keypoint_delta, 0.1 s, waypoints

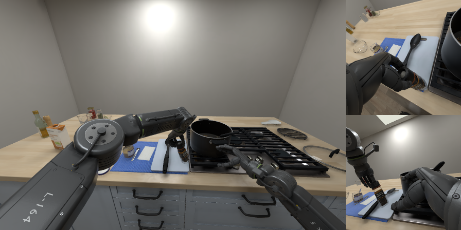R 207 355 414, -81 43 40, 19 -46 87, 66, tips 13 0 104, 17 79 106, 3 79 105, -11 79 103, -23 80 90. L 37 362 514, 33 94 3, 71 -22 -67, 33, tips 13 -17 104, 17 -63 105, 3 -63 105, -10 -57 102, -23 -59 91. Camera 543, 0 36 93, 100 0 0

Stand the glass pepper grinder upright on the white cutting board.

R500500499498501497502499505t500500500i500500500m500500500r500500500l500500500 L524514517437521501467503491t502472491i499517496m501510497l500499500
